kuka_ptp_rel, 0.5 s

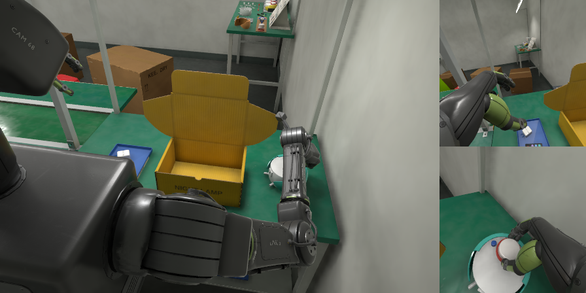R joints 33 36 -10 77 13 -74 67, 606 -460 83, 29 17 -94, 50 -86 -1, 46, tips 16 16 124, 24 74 126, 6 79 125, -10 42 61, -22 40 55. L joints 51 58 -21 132 54 -79 70, 480 205 379, 40 -46 -79, -92 -20 -34, 72, tips 15 -3 125, 24 -90 126, 6 -91 125, -10 -40 66, -21 -39 60. Torso joints 442. Base. Camera -164 -284 716, 78 10 -62, 15 -99 4

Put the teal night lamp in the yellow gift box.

R: PTP_REL {A1 1.32, A2 0.67, A3 0.40, A4 1.69, A5 0.95, A6 -2.87, A7 -0.94}
R: GRIP(30.2)
R: SET_thumb({thumb_x 1.2, thumb_y 10.2, thumb_z -3.6})
R: SET_index({index_x -0.7, index_y -5.5, index_z -2.2})
R: SET_middle({middle_x 0.1, middle_y -3.9, middle_z -1.3})
R: SET_ring({ring_x -0.9, ring_y 1.0, ring_z -2.5})
R: SET_little({little_x 0.4, little_y 0.8, little_z -1.9})
L: PTP_REL {A1 -0.04, A2 0.05, A3 0.06, A4 0.05, A5 0.03, A6 0.01, A7 0.02}
L: GRIP(72.5)
